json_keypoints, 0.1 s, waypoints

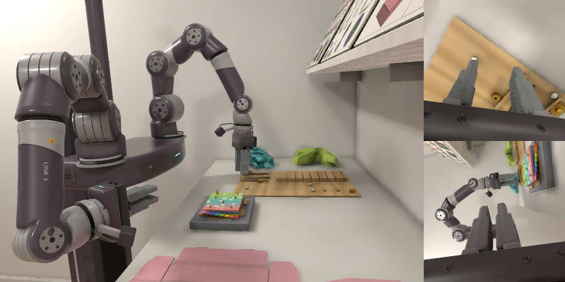R 290 -334 147, 26 97 2, 0 2 -100, 12. L 335 184 68, -6 -7 -100, -56 83 -3, 46. Base. Camera 658 -898 356, -36 92 -16, 93 36 -6
{"right": {"points": [259.4, -450.2, 145.3, 290.3, -334.5, 163.1, 290.4, -334.0, 131.5]}, "left": {"points": [341.5, 192.7, 187.8, 316.1, 211.3, 67.4, 353.3, 156.7, 69.2]}, "base": [0.0, 0.0, 0.000]}

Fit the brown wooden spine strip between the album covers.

{"right": {"points": [259.3, -450.1, 146.2, 290.1, -334.3, 163.0, 290.2, -334.0, 131.4]}, "left": {"points": [354.5, 246.6, 180.9, 335.9, 273.1, 60.8, 366.0, 214.3, 61.3]}, "base": [0.0, 0.1, 0.000]}
